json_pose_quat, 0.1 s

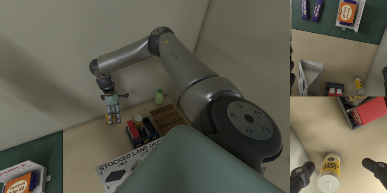R 555 -262 188, -6 -6 -100, -76 65 0, 69, tips 0 -44 145, 23 102 130, 0 42 147, -23 102 129. L 543 243 517, 0 0 -100, 97 -25 0, 126, tips 0 76 145, 23 -74 147, 0 -74 147, -23 -74 147. Base. Head -46 47. Camera 114 -57 801, 47 -48 -74, -72 -70 0
{"right": {"position": [0.555, -0.262, 0.188], "rotation": [0.040, 0.419, -0.907, 0.016], "gripper": 0.069, "thumb": [0.000, -0.044, 0.145], "index": [0.023, 0.102, 0.130], "middle": [0.000, 0.042, 0.147], "ring": [-0.023, 0.102, 0.129]}, "left": {"position": [0.543, 0.243, 0.517], "rotation": [0.000, 0.792, 0.611, -0.003], "gripper": 0.126, "thumb": [0.000, 0.076, 0.145], "index": [0.023, -0.074, 0.147], "middle": [0.000, -0.074, 0.147], "ring": [-0.023, -0.074, 0.147]}, "base": [0.000, 0.000, 0.000], "head": [-0.798, 0.827]}

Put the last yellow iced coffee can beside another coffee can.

{"right": {"position": [0.598, -0.239, 0.178], "rotation": [0.016, 0.314, -0.949, 0.007]}, "left": {"position": [0.541, 0.242, 0.517], "rotation": [0.000, 0.792, 0.610, -0.002]}}
